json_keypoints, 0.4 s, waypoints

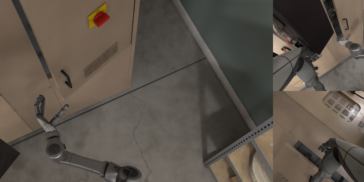R 657 -350 965, 68 -73 -4, 72 68 -12, 104, tips 9 -10 133, 25 112 135, 6 113 135, -11 113 131. L 337 -30 1219, 0 0 -100, -100 0 0, 104, tips 9 10 133, 25 -112 135, 6 -113 135, -11 -113 131. Camera 72 -379 2569, 28 -20 -94, -45 -89 5
{"right": {"points": [575.4, -262.5, 969.4, 612.8, -392.1, 972.2, 702.0, -307.7, 957.8], "thumb": [8.8, -10.0, 133.1], "index": [24.9, 112.3, 134.9], "middle": [6.5, 112.8, 135.3], "ring": [-11.4, 113.2, 131.3]}, "left": {"points": [337.0, -30.4, 1338.8, 275.0, -30.1, 1218.9, 398.7, -30.1, 1218.7], "thumb": [8.8, 9.9, 133.1], "index": [24.9, -112.5, 134.8], "middle": [6.5, -112.6, 135.3], "ring": [-11.4, -113.2, 131.3]}}

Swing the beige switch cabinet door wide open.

{"right": {"points": [611.3, -236.3, 959.0, 600.8, -366.1, 923.4, 714.5, -321.8, 943.5], "thumb": [8.8, -9.9, 133.1], "index": [24.9, 112.2, 134.9], "middle": [6.5, 112.7, 135.4], "ring": [-11.4, 113.0, 131.4]}, "left": {"points": [336.8, -30.7, 1338.3, 274.8, -30.6, 1218.3, 398.5, -30.6, 1218.2]}}
